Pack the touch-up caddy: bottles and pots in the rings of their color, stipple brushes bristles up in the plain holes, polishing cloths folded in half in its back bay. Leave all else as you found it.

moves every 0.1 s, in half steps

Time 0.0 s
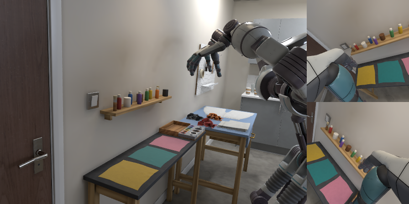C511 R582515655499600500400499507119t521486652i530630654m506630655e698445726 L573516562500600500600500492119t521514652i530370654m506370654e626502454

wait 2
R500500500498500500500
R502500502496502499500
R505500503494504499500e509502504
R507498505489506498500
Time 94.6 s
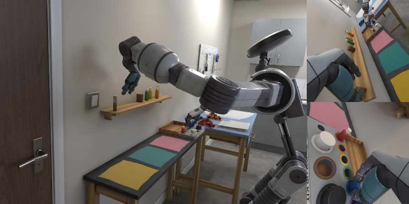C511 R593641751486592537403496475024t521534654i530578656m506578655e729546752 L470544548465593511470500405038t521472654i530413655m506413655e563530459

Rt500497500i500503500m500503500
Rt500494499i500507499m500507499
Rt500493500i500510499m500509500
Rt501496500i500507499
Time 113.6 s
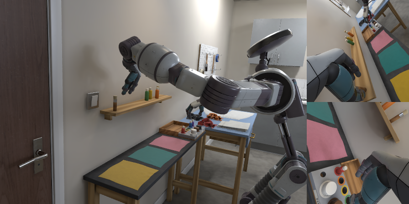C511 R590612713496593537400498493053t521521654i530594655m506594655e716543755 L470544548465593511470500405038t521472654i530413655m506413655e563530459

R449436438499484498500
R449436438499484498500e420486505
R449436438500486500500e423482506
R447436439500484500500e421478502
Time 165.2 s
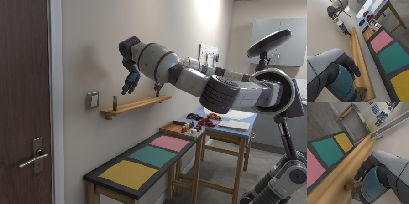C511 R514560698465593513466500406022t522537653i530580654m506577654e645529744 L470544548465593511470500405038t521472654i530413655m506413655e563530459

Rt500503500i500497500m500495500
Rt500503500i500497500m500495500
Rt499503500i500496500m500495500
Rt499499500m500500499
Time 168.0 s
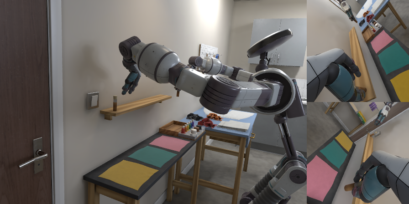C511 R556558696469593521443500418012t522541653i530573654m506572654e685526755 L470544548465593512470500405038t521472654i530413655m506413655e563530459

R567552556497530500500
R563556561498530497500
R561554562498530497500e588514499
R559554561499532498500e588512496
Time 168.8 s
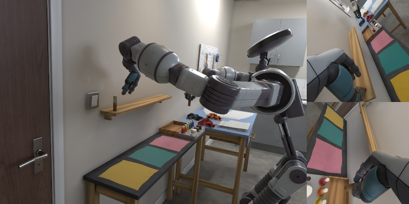C511 R583580722482594530413499450012t522541653i530573654m506572654e722534754 L470544548465593511470500405038t521472654i530413655m506413655e563530459

R559554561499532498500
R559554561500532500500
R559554561500530500500 L498500501
R560554563502530499500 L493500505
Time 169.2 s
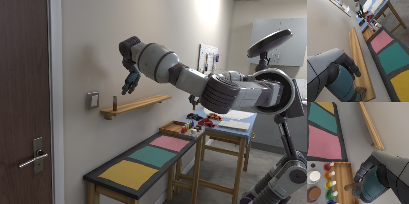C511 R596592734489594532404499471012t522541653i530573654m506572654e737536750 L470544548465593511470500405038t521472654i530413655m506413655e563530459

R559556561499532498500 L488502511499498498500
R557554560499530498500 L481504518499496496500
R553554558499528498500 L477504523498496494500
R547556552500526500500 L476504525498496494500
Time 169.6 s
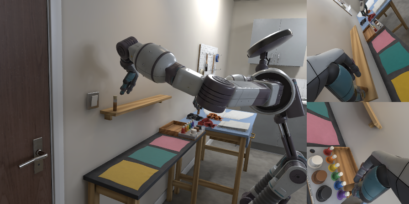C511 R608603747497594533400499492012t522541653i530573654m506572654e748536745 L467544551467594510472500404038t521472654i530413655m506413655e560529463

R541560544502522499500 L476502522499496496500
R532562534502516499500 L476504522499496496500
R521564522500512500500 L476502522499496496500
R513566511 L476504522497496495500
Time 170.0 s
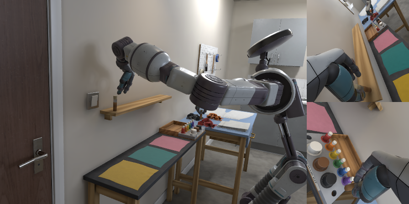C511 R615616754502594533400500505012t522541653i530573654m506572654e751536744 L462545556470595509474501403038t521472654i530413655m506413655e555529469

R503560505 L475504523497496495500
R500556500 L476504525499496496500
R499550498 L477504523499496496500
R502536499 L480502517
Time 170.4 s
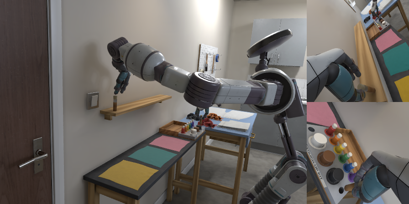C511 R616628755502594533400500506012t522541653i530573654m506572654e749537745 L457546560474596507477500403038t521472654i530413655m506413655e550528476

R502524499 L487502512499498498500e487492519
L493500505499498498500e494492509
Le500494503
Re500504497
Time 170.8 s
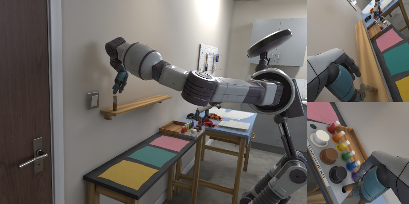C511 R616631755502594533400500506012t522541653i530573654m506571654e748538745 L456546562475597505478500402038t521472654i530413655m506413655e548527478

hold
R502504499
R498498501
R501506502
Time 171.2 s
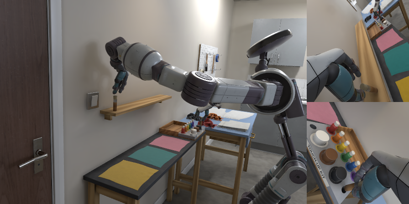C511 R616631755502594533400500506012t522541653i530573654m506571654e748538745 L456546562475597506478500402038t521472654i530413655m506413655e548528478

R504512502497500500500
R504514502496500498500
R502514503t500510497
R501512502
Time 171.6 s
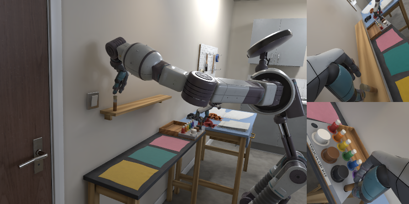C511 R617634755502595531400501506012t522541653i530573654m506572654e747539746 L456546562475597506478500402038t521472654i530413655m506413655e548528478

R501512502
R501512502
R500516500
R500518500
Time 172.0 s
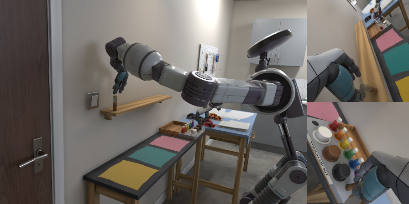C511 R617636755503595531400501506011t522541653i530573654m506572654e746539746 L456546562475597506478500402038t521472654i530413655m506413655e548528478

R500518500
R500516500
R500514500
R502510499
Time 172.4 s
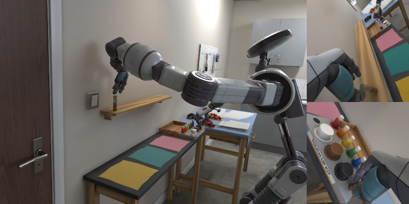C511 R617640755502595531400501506011t522541653i530573654m506572654e745540746 L456546562475597506478500402038t521472654i530413655m506413655e548528478

hold
hold
hold
Rt500505499i500497499m500498499
Rt499500500i500499500m500499500
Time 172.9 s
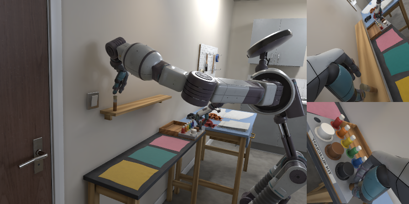C511 R617640755502595531400501506012t522541653i530574654m506572654e745540746 L456546562475597506478500402038t521472654i530413655m506413655e548528478

Rt500499500i500501500m500501500
hold
Rt500499500i500501500m500501500
Ri500502500m500502500
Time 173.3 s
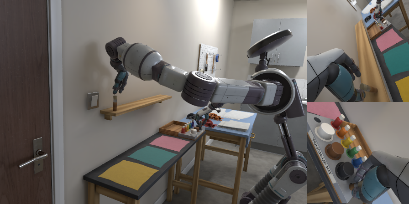C511 R617640755503595531400501506015t521539653i530575654m506573654e745540746 L456546562475597506478500402038t521472654i530413655m506413655e548528478

Rt500495500i500506500m500506500
Rt500494500i500507500m500509500
Rt500496500
hold
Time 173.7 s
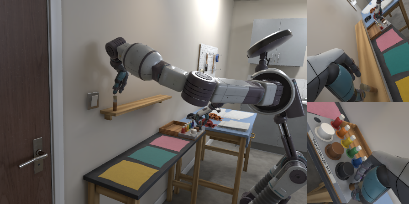C511 R617640755503595531400501506028t521534653i530582654m506581654e745540746 L456546562475597506478500402038t521472654i530413655m506413655e548528478

hold
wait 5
R500496500
R500488500
R500476500
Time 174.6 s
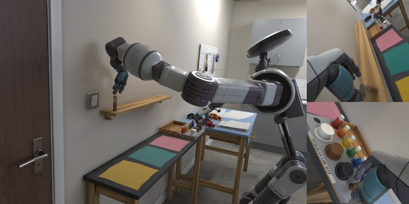C511 R617639755503595532400501506029t521533653i530582654m506582654e746540746 L456546562475597506478500402038t521472654i530413655m506413655e548528478

R500466500 L500500500
R498456501
R498450501
R496446505497502500500
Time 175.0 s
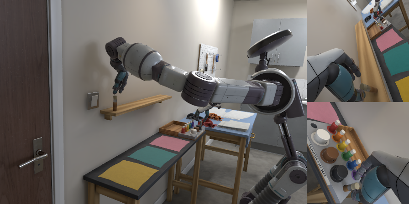C511 R617631755503595532400501506029t521533653i530582654m506582654e748538745 L456546562475597506478500402038t521472654i530413655m506413655e548528478

R491442511493504500500
R486442518490508503500 L498504501
R480444524485512503500 L498512501
R474444533482514503500 L497522500e502502496
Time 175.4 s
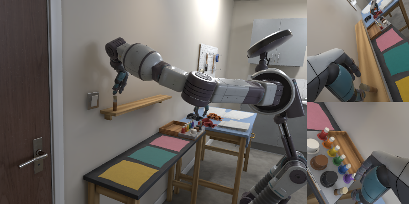C511 R614619758503597525401500511029t521533653i530582654m506582654e749537745 L456547562475597506478500402038t521472654i530413655m506413655e548528478

R469442539478516503500 L496530501e504504495
R469442539478518503500 L496530501e502506496
R469442536479518505500 L496532501
R473452531482516503500 L497530500
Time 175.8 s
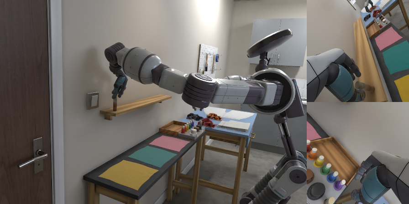C511 R608607765502600509403500523029t521533653i530582654m506582654e746536746 L455553562475597505478500402038t521472654i530413655m506413655e549530477

R478458528485512503500 L498528501
R485470520490508503500 L500524500
R491482511494506502500 L500520500
R495490506 L499514498
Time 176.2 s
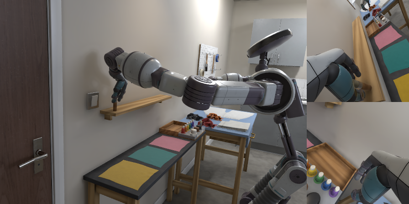C511 R605601769500600500405500530029t521533653i530582654m506582654e743536748 L454558563475597506478500402038t521472654i530413655m506413655e549532477

hold
R500498503500500500500
hold
hold
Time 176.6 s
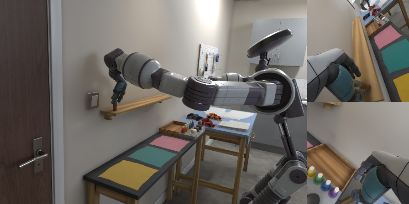C511 R604600770500600500405500530029t521533653i530582654m506582654e742536748 L454559562475597506478500402038t521472654i530413655m506413655e549532477

Lt500495500i500505500m500504500
Lt500494500i500507500m500505500
Lt500494500i500507500m500505500
Lt500495500i500507500m500505500
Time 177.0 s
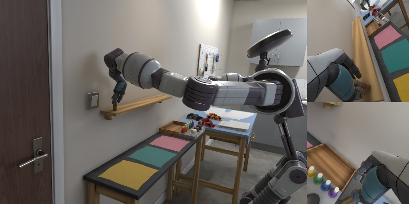C511 R604600770500600500405500530029t521533653i530582654m506582654e742536748 L454559562475597506478500402028t521467654i530419655m506417655e549532477

Lt500495500i500507500m500505500
Lt500495500i500507500m500505500
Lt500495500i500507500m500505500
Lt500494500i500507500m500505500
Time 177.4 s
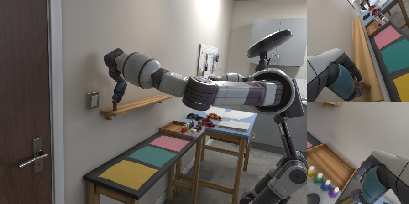C511 R604600770500600500405500530029t521533653i530582654m506582654e742536748 L454559562475597506478500402015t521461654i530427655m506423655e549532477

Lt500494500i500507500m500506500
Lt500497499i500503499m500501499
Lt501494498i500504498m500501499
Lt501489496i500505497m500502498
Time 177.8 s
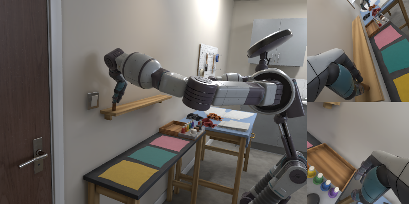C511 R604600770500600500405500530029t521533653i530582654m506582654e742536748 L454559562475597506478500402010t522459654i530432655m506425655e549532477

Lt501488496i500505497m500504498
Li499505498m501506498
Lm501507497
Lm501508497
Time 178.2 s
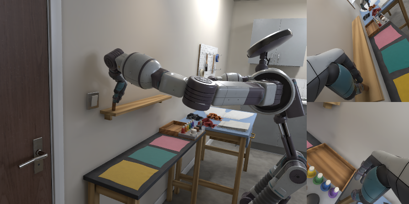C511 R604600770500600500405500530029t521533653i530582654m506582654e742536748 L454559562475597506478500402006t522456652i530435653m506424655e549532477

hold
Lt499491497
hold
hold
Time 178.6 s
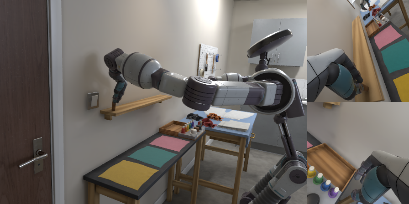C511 R604600770500600500405500530029t521533653i530582654m506582654e742536748 L454559562475597506478500402005t522456652i529436653m506424655e549532477

hold
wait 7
Lt498491498i500502500m501509497
L500496500
L503488500
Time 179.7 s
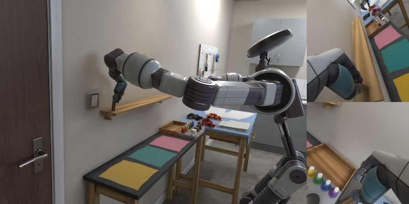C511 R604600770500600500405500530029t521533653i530582654m506582654e742536748 L454559562475597506478500402006t522456653i530436654m506424655e549532477

L508476497
L514466495
R502500499 L523468498500498500500
L537478503500496500500
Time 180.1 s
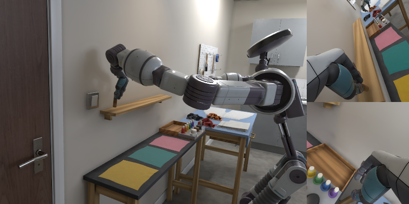C511 R604600770500600500405500530029t521533653i530582654m506582654e742536748 L457553562475597506479500402005t522456653i530436654m506424655e550531475

L550488508500494500500
L563494509502494499500
L576498514502492499500
L587502519500490497500i500500499m500509496e541498451
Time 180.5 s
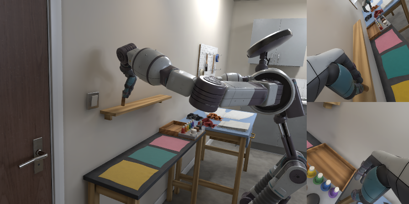C511 R604600770500600500405500530029t521533653i530582654m506582654e743536748 L469552564474597504483500401005t522456653i530436654m506424655e556531467

L594506529500488497500
L592512540502486499500
L584520553502486499500
L577524563502486499500
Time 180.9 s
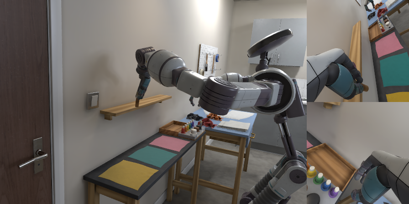C511 R605600770500600500405500530029t521533653i530582654m506582654e742536748 L488554571474597502493500400005t522456653i530436653m505425655e563531459

L568528572500486497500
L562532576502486496500e490500510
L559532579503486498500e486494515
L559532579502486499500
